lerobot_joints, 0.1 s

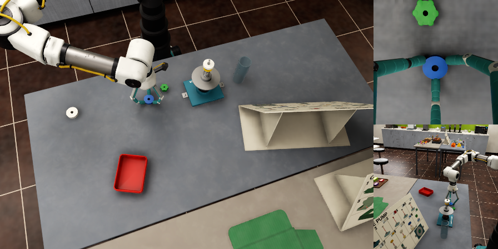R joints 91 56 -104 111 -97 76 -100, 440 -201 832, 0 0 -100, 92 -39 0, 35, tips 0 -24 199, 21 12 199, -21 12 199. Torso joints 343. Base. Camera 935 -310 1791, -32 19 -93, 43 90 4
{"j1.pos": 90.6, "j2.pos": 55.6, "j3.pos": -104.0, "j4.pos": 110.9, "j5.pos": -96.8, "j6.pos": 76.1, "j7.pos": -100.5, "grip.pos": 20, "thumb_x.pos": 0.0, "thumb_y.pos": -24.4, "thumb_z.pos": 198.7, "index_x.pos": 20.6, "index_y.pos": 12.0, "index_z.pos": 198.9, "middle_x.pos": -20.6, "middle_y.pos": 11.8, "middle_z.pos": 199.0, "t1.pos": 342.7, "forward.pos": 0.0, "left.pos": 0.0, "turn_left.pos": 0.0}

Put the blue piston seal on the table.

{"j1.pos": 90.5, "j2.pos": 55.5, "j3.pos": -104.0, "j4.pos": 110.9, "j5.pos": -97.0, "j6.pos": 75.9, "j7.pos": -100.5, "grip.pos": 22, "thumb_x.pos": 0.0, "thumb_y.pos": -26.2, "thumb_z.pos": 198.8, "index_x.pos": 22.3, "index_y.pos": 13.3, "index_z.pos": 199.0, "middle_x.pos": -22.4, "middle_y.pos": 13.0, "middle_z.pos": 199.0, "t1.pos": 342.7, "forward.pos": 0.0, "left.pos": -0.2, "turn_left.pos": 0.0}
